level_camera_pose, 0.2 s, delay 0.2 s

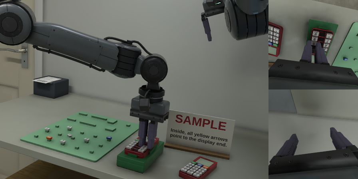R 309 43 1063, 39 91 15, -90 34 28, 94. L 62 345 807, 0 100 0, -91 0 42, 14. Base. Camera 406, 2 24 97, 100 -8 0
R577511516539591515410534528094 L516586452500600500409500542014 B500500500

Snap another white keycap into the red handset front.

L516586452500600500409500542029
